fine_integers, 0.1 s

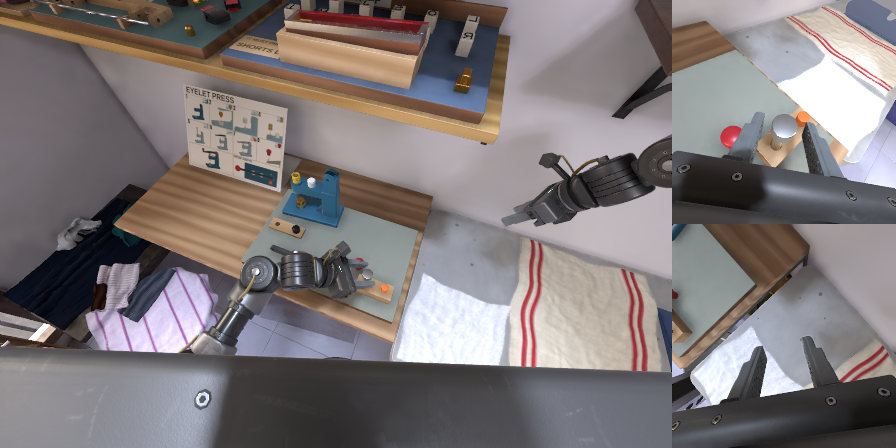R 515 -426 1054, 28 24 -93, 65 -76 0, 44. L 399 -69 927, 24 -78 -58, -96 -29 0, 46. Base. Head 2 57. Camera 120 2 1600, 54 2 -84, 3 -100 0
51479,-42650,105448,-27778,-10186,-5371,4350,39888,-6878,92688,19166,-14256,9972,4595,0,0,0,348,9953

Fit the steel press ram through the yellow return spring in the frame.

51481,-42630,105476,-27781,-10186,-5375,4350,39983,-7119,92531,19196,-14236,9997,4595,0,1,4,371,9939
